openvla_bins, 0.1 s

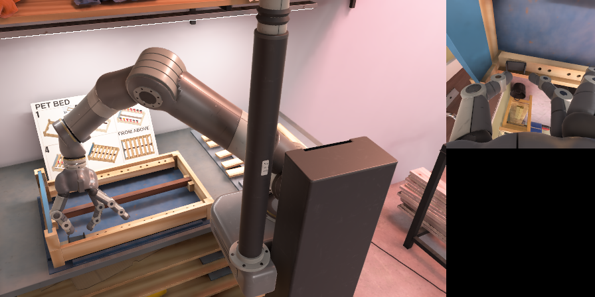R -411 221 1132, -1 97 24, 86 -12 50, 32, tips 0 -29 175, 30 124 157, 0 27 178, -30 124 157. Base. Camera 919, 3 -84 -54

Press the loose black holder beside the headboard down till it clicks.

130 127 130 135 118 124 55 128 128 128 128 128 128 128 128 128 128 128 128 128 128 128
